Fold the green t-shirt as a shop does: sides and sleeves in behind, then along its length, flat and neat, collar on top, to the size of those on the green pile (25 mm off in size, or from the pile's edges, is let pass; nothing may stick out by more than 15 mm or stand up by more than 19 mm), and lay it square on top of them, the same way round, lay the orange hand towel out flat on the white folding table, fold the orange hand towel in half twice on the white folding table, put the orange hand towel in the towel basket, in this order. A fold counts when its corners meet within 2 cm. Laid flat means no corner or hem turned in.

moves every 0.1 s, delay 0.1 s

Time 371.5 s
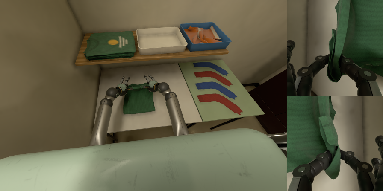C559 R509674380460568561491431571000t500489646i523578645m500507647r477578645e550635257 L463674374524568569508570429000t500509646i523422645m500491648r477413642e443635244 E494559

R501500485 L501500485 B515500500
R501499486 L501499486 B514500500
R502500486 L502499486 B513500500
R502499486e497501488 L502499486 B513500500
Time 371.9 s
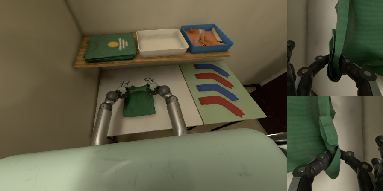C559 R510674374460568561491431571000t500489646i523578645m500507647r477578645e550635251 L464674368524568569508570429000t500509646i523422645m500491648r477413642e443635238 E494559

R502499487 L502499488 B512500501
R501499489 L501500489 B510500501
R501499491 L501499491 B509500500
R501499492 L501499491 B507500499
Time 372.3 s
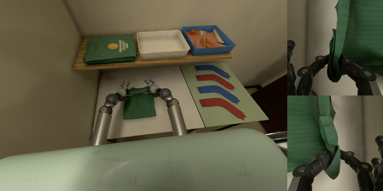C559 R511674369460568561491431571000t500489646i523578645m500507647r477578645e550635246 L465674364524568569509570429000t500509646i523422645m500491648r477413642e443636234 E494559

R501500493 L501499493 B506500500
R500499495 L501499495 B504500500
R500499497 B503500500
R500499498 L500499498
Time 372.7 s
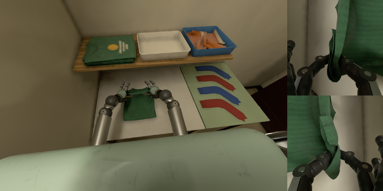C559 R511674367460568561491431571000t500489646i523578645m500507647r477578645e550635244 L465674361524568569508570429000t500509646i523422645m500491648r477413642e443636231 E494559

hold
hold
R500502502499500500500 L500502502499500500500
R500505506497500500500 L500505506497500499500
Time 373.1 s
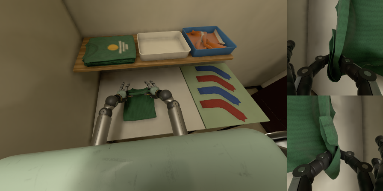C559 R511674367460568561491431571000t500489646i523578645m500507647r477578645e550635244 L465674361524568569508570429000t500509646i523422645m500491648r477413642e443636231 E494559

R499506508496500500500 L500506508496500499500
R499506508496500500500 L499506508496500499500
R500506507497500500500 L499506507497500499500
R500507507496500500500 L499506507497500500500
